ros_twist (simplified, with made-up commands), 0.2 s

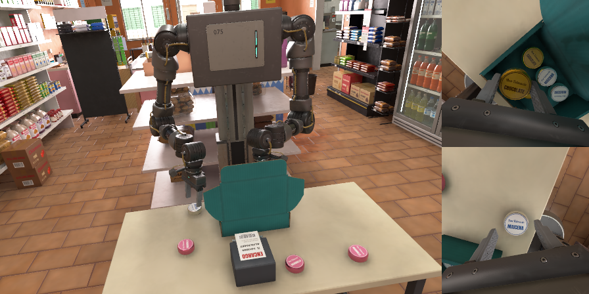R 304 -225 61, 8 -12 -99, -84 -55 0, 72. L 351 66 106, 11 9 -99, 66 -76 0, 58. Base. Camera 1276 -119 736, -91 2 -42, 6 99 -8

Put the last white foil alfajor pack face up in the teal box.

right_twist: {linear: {x: 0.000, y: 0.000, z: -0.048}, angular: {x: 0.00, y: 0.00, z: 0.00}}
right_gripper: {position: 0.069}
left_twist: {linear: {x: -0.004, y: -0.002, z: -0.051}, angular: {x: 0.00, y: 0.00, z: 0.00}}
left_gripper: {position: 0.055}
cmd_vel: {linear: {x: 0.000, y: 0.000}, angular: {z: 0.00}}
